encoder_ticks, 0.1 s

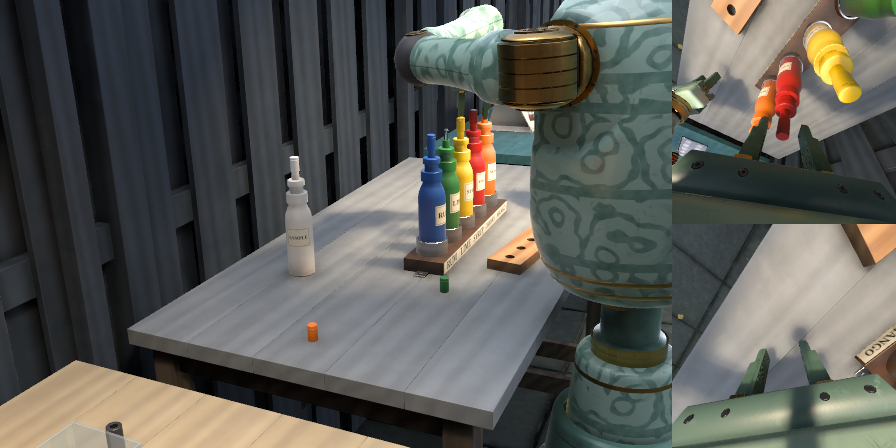R joints 87 70 -116 98 -116 69 -152, 400 -422 53, 0 1 -100, 28 96 1, 42. L joints 91 -13 -83 66 99 -93 65, 486 -185 262, 28 -26 -92, 67 74 -1, 42. Torso joints 419. Base. Camera -563 1154 593, 71 -62 -32, -67 -74 -5
3043,2841,733,3166,727,2834,321,42,3079,1904,1107,2800,3172,991,2785,42,419,0,0,2048

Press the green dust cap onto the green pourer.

3042,2820,735,3170,721,2839,328,42,3106,1905,1123,2803,3203,965,2795,42,419,0,0,2048
